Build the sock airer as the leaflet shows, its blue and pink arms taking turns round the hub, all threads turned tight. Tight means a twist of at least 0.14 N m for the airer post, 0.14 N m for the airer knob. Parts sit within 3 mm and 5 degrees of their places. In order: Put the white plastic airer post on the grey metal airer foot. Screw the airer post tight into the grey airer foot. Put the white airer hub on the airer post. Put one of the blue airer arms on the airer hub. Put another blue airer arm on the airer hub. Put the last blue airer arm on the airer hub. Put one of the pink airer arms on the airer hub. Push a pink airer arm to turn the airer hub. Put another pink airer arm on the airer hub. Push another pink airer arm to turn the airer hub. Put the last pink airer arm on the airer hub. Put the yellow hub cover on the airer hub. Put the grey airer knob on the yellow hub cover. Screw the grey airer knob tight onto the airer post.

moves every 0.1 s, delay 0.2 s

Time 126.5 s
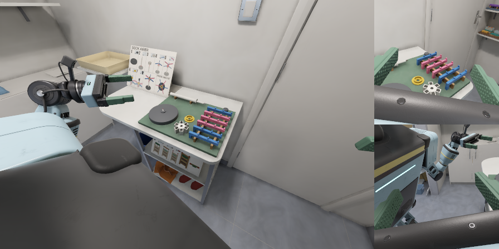C543 R550536260402507521520493598110e596596206 L449552348595506532531512406110e389608284 E540544

hold
R500496500e503494497 L500496500e498496499
R499488499e507483492 L500488499e495487497
R499482499501500499500e507474488 L499481499501500500500e493479496
R500481499e505472488 L500481500e494477495
R501487500e503479489 L500487501e495481495
R501496501499500501500e502490491 L501497501499500500500e495489495
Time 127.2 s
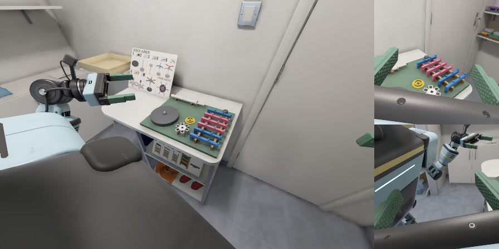C543 R551536262402508521520492598110e601593205 L451552350595506532531513406110e388607285 E540544

R501501502e502498495
hold
R500499500
hold
hold
B501502502
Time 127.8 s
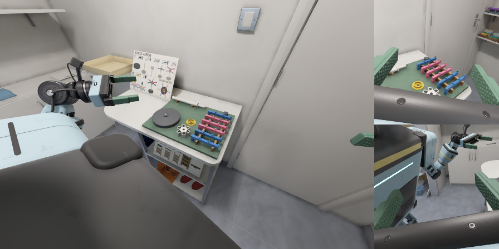C543 R552537263402507521520493598110e602593203 L452554351595506532531512406110e387607284 E540544

B503506507
B506512513
B508517518
B510522523
B512525527
B513528531
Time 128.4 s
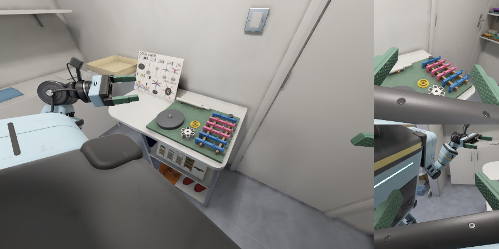C543 R552537263402507521520493598110e602593206 L452554351595506532531512406110e386607285 E540544

B515532534
B516534536
B516536538
B516537540
B517537540
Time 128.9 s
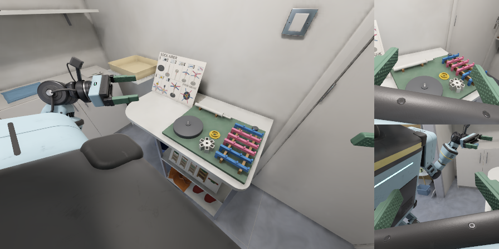C543 R552537263402507521520493598110e601593207 L452554351595506532531512406110e385607285 E540544

B517537539
B516536538
B515534536
B514531534
B513528530
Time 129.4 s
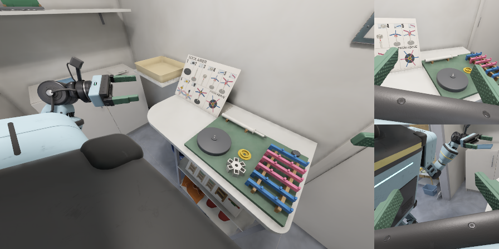C543 R552537263402507521520493598110e601593206 L452554351595506532531512406110e385607285 E540544

B512524526
B510520522
B507516517
B505511512
B503506507
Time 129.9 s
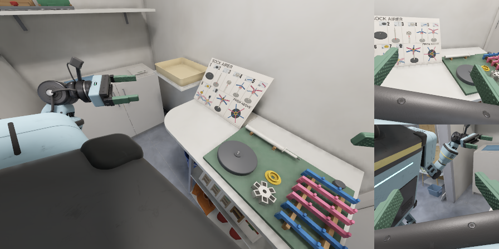C543 R552537263402507521520493598110e602593204 L452554351595506532531512406110e387607284 E540544

hold
hold
hold
hold
hold
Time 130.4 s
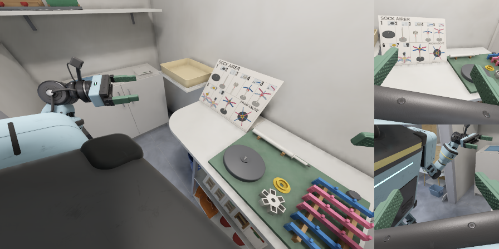C543 R552537263402507521520493598110e602593203 L452553351595506532531512406110e387607284 E540544

hold
hold
E499500
E486500
E460499
E427499
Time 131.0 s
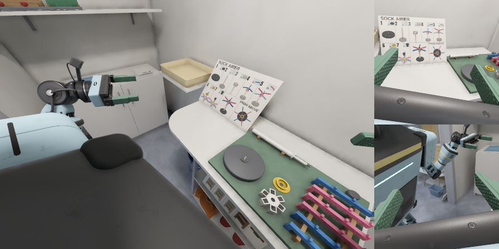C543 R552537264402507519519493598110e603593204 L450554351594506533532512406110e387607283 E539544

E395498
E371498
E357498
E356498
E367498
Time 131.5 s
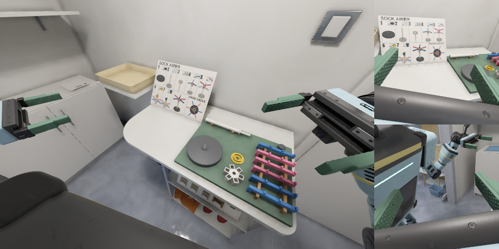C543 R525537288406507465465493593110e600593264 L393554309563506578577512437110e375607218 E508543

E389498
E422499
hold
hold
hold
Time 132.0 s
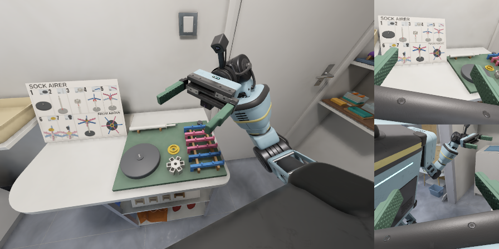C542 R489538295439507421421493560110e565593314 L366554243512506599598512487110e399608156 E476543

hold
hold
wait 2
R497507507501502498460 L506505508499502500460
R494515516502504497460 L514512517497504501500
R491523526502506495460 L522517527495506502500
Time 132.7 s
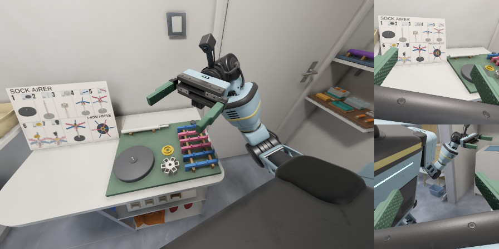C542 R487540297439509421421493560103e564593316 L368555243512507599598512487098e400608154 E474543

R488529532503508493460 L527521533493507502500
R486533536504510492460 L531524537492509502500
R486533539504510491473 L532524538492510502500
R486534540505510491500 L533524539492510502500
R486534541505511491500 L533525539491510502500
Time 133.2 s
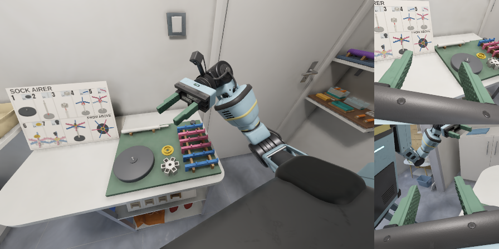C542 R481554314431521431429499571040e566592316 L382566259525519595595513472070e396605156 E474543

R486534541505512491500 L533525539491510502500
R486534541505511491500 L533524538491510502500e473486526
R486533541504511491500 L532524538491510502500e475489533
R485534541504511491500 L532524538492510502500e479492539
R486533541505511491500 L532523538492509502500e485498545
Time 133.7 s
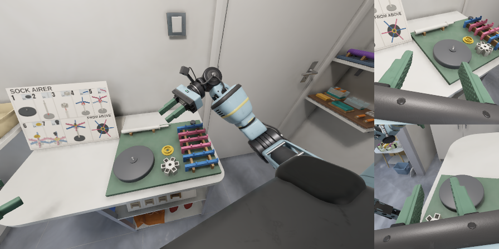C542 R473573336423538448445503584040e565588318 L401579281542535584587511452070e382598168 E474543

R486534541505511490500 L533524538492509502500e493504551
R486533541505511491500 L532524538492509502500e500508554
R487533542505512491500 L532524538492509502500e506509556
R487534541505512491500 L532525538492509502500e511509554
R487533539505511491500 L532525537493509502500
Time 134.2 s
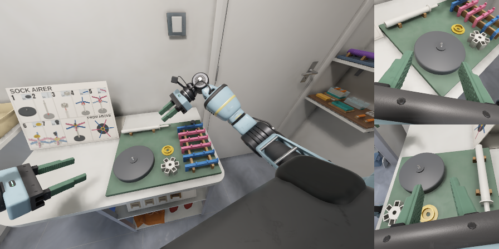C542 R466592359423555468464503593040e557583321 L419592301554548569576506436070e379600195 E474543

R489531534504510492500 L529524533494508502500
R491528528504508493500 L524523528495506501500
R494523518503506495500 L516520518496504501500
R496517509502504497500 L509516509
R498509503 L503509503
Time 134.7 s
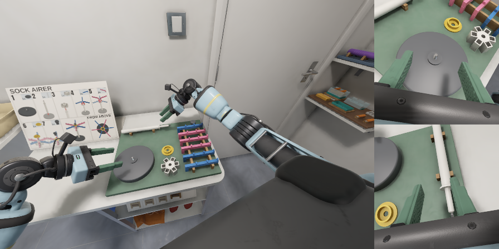C542 R461608375428567484479501598040e546579322 L433604317561557555567500426070e387603216 E474543

L501503501500500500500
R500500500
L500499500
hold
hold
hold
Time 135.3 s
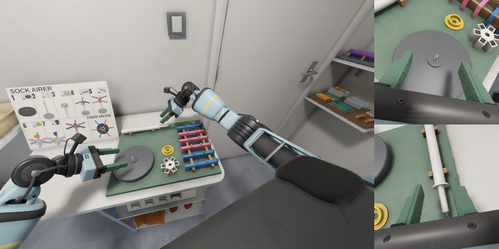C542 R460610376428568486481500598040e545579322 L434607318561557555567500425070e388604217 E474543

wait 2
R500506501 L501505500
R500513501 L502511501
R499519501500499500500 L504516501
R499522501 L504517501
R499521501500499500500 L502516501
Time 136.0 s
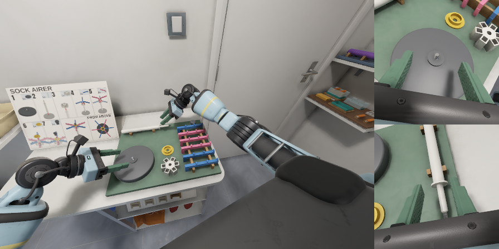C542 R460615377428568486480500598040e544580322 L435611319561557555567500425070e389605216 E474543

R500519501 L500513500
R500514500 L500510499
R500511499 L500507500
R500505500
L500501500
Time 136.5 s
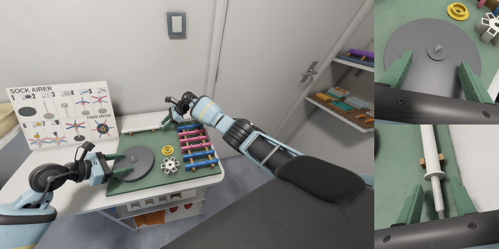C542 R460625377429568485479500598040e541581321 L436617319561557555567500425070e390607215 E474543

hold
R500500500500500500460
hold
hold
hold
hold
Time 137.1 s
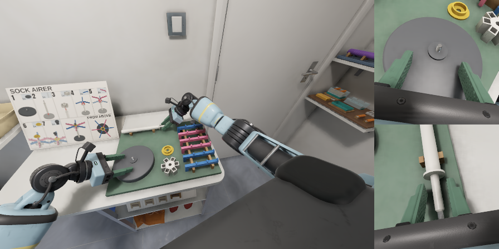C542 R460625377429568485479500598017e541581320 L436617319561557555567500425070e390607215 E474543

hold
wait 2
R500492500501499500500
R501483500503497500500 L500501500
R502477501507494499500
R503477500510490498500 L500502500
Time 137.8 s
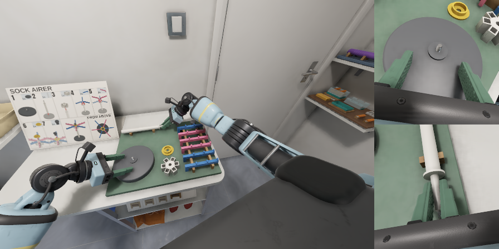C542 R460623377429569485478499598011e542580321 L436617319561557555567500425070e390607215 E474543

R504475500512488498500
R504475499513488498500 L500502500
R503474498514487498500
R503475496514487498500
R502474495513487498500
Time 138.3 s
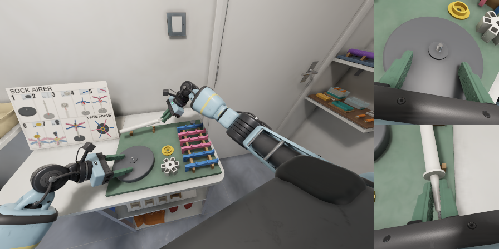C542 R462610377435575487459480589011e545575324 L436618319561557555567500425070e390607215 E474543

R502475495513487498500
R501475494513488498500
R500476492513488498500e503493503
R499475491513487498500e502493502
R498476490513487498500
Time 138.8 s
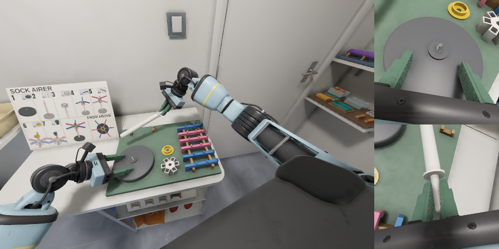C542 R463596374441580492438462569011e549570326 L436618319561557555567500425070e390607215 E474543

R498477489513488497500
R497478489513488497500
R495478487513487498500
R494479486513487498500
R494479486513487498500
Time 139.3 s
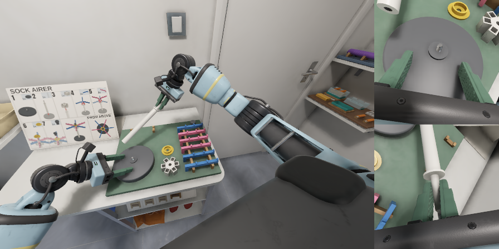C542 R462584368447585499422451540011e550565327 L436618319561557555567500425070e390607215 E474543

R494481485513487498500
R493481484513487498500
R492482484513488497500
R491482483513488498500
R490484482513487498500
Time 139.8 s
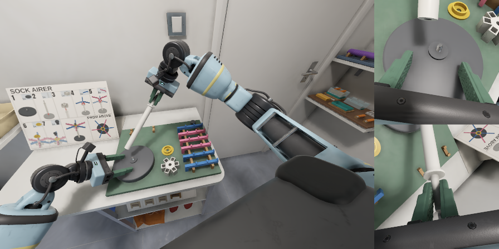C542 R458573359449586509414449507011e549560328 L436618319561557555567500425070e390607215 E474543

R490485482514487498500
R489485482513487497500
R489485481513487497500
R489487481513488498500
R489488481513488498500
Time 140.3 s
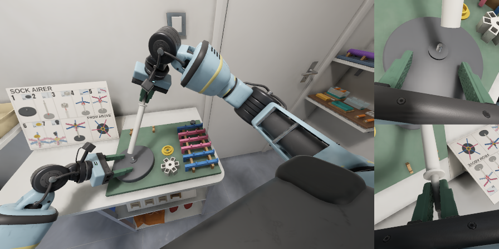C542 R453564349450585519414456473011e546554329 L436618319561557555567500425070e390607215 E474543

R488488481513487497500
R487488480513487497500
R486490479514487498500
R486491479514487498500
R487492480513487498500e489495498
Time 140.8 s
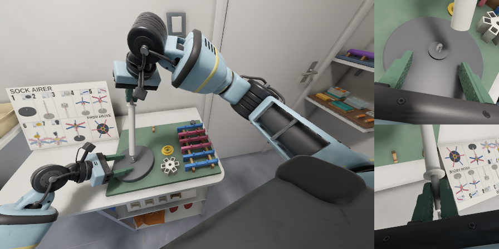C542 R446557337448580529424473440011e542549328 L436618319561557555567500425070e390607215 E474543

R486493479513488497500
R486495479513488497500
R487499481512488498500
R489503485510490498500
R493508492507494499500
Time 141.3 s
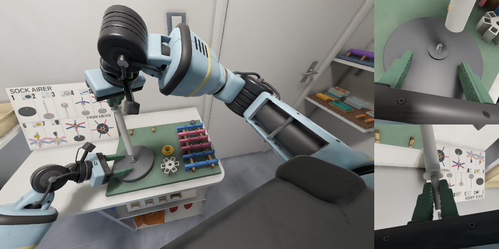C542 R439554327445575536438492422011e536546327 L436618319561557555567500425070e391607215 E474543

R497512497503497500500
R500510500
hold
hold
hold
